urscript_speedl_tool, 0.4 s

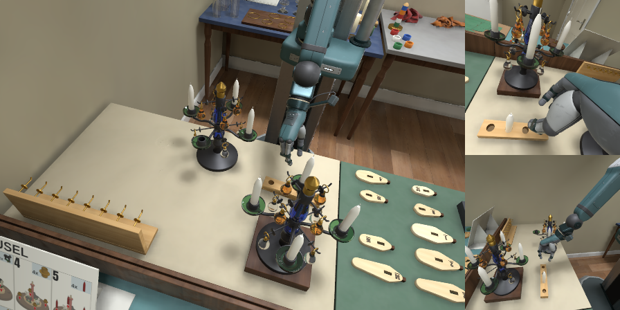R 232 621 578, 29 93 -22, -68 4 -73, 20, tips 15 22 124, 15 71 126, 6 43 74. Base. Camera 785, 6 73 68, 100 -8 0

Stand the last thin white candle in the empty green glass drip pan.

speedl(in_tool([0.034, -0.019, 0.074, 0.00, -0.05, -0.19]), a=5)
rq_move(203)
set_thumb([0.000, 0.000, 0.000])
set_index([0.000, 0.000, 0.000])
set_middle([0.000, 0.000, 0.000])
set_base([0.000, 0.000, 0.000])
